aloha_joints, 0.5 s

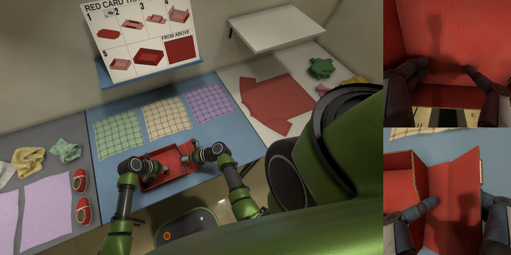R joints 12 -17 91 60 -70 42, 438 -170 17, 55 15 -82, 8 -99 -13, 31, tips 0 -25 130, 12 24 131, -12 23 130. L joints -21 -5 89 39 -73 100, 395 29 18, 1 0 -100, -4 -100 0, 69, tips 0 44 144, 12 -43 145, -12 -41 145. Torso joints 750. Base. Camera 90 -29 939, 46 -21 -86, -41 -91 0
[-0.366, -0.094, 1.558, 0.683, -1.273, 1.750, 0.55, 0.000, 0.044, 0.144, 0.012, -0.043, 0.145, -0.012, -0.041, 0.145, 0.213, -0.292, 1.584, 1.046, -1.218, 0.741, 0.25, 0.000, -0.025, 0.130, 0.012, 0.024, 0.131, -0.012, 0.023, 0.130, 0.750, 0.000, 0.000, 0.000]

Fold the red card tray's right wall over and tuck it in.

[-0.370, -0.091, 1.530, 0.685, -1.258, 1.740, 0.56, 0.000, 0.046, 0.145, 0.012, -0.042, 0.145, -0.012, -0.039, 0.146, 0.167, -0.304, 1.602, 1.022, -1.139, 0.794, 0.21, 0.000, -0.024, 0.130, 0.012, 0.017, 0.128, -0.012, 0.021, 0.131, 0.749, 0.000, 0.000, 0.000]
